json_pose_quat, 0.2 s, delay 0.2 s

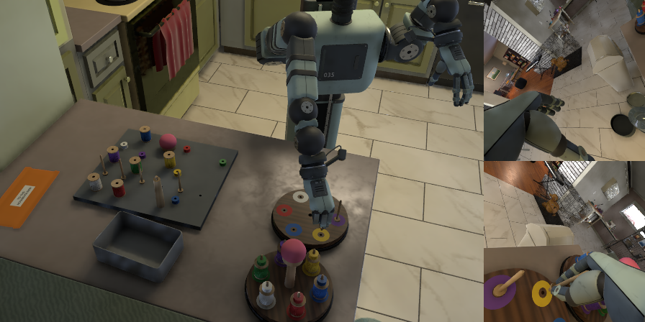R 667 -170 72, 4 5 -100, 100 7 5, 0, tips 13 33 105, 13 48 105, 6 37 61, -8 34 54. L 446 168 280, 0 0 -100, -96 -29 0, 81, tips 13 10 103, 18 -89 104, 3 -89 105, -11 -90 102. Base. Camera 1383 -436 910, -75 7 -66, 9 100 0
{"right": {"position": [0.667, -0.170, 0.072], "rotation": [0.002, -0.679, -0.733, -0.033], "gripper": 0.000, "thumb": [0.013, 0.033, 0.105], "index": [0.013, 0.048, 0.105], "middle": [0.006, 0.037, 0.061], "ring": [-0.008, 0.034, 0.054]}, "left": {"position": [0.446, 0.168, 0.280], "rotation": [0.001, 0.804, -0.595, 0.001], "gripper": 0.081, "thumb": [0.013, 0.010, 0.103], "index": [0.018, -0.089, 0.104], "middle": [0.003, -0.089, 0.105], "ring": [-0.011, -0.090, 0.102]}, "base": [0.000, 0.000, 0.000]}

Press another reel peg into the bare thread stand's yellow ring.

{"right": {"position": [0.669, -0.169, 0.065], "rotation": [0.002, -0.678, -0.734, -0.034], "thumb": [0.012, 0.034, 0.104], "index": [0.013, 0.046, 0.105], "middle": [0.005, 0.037, 0.061]}}
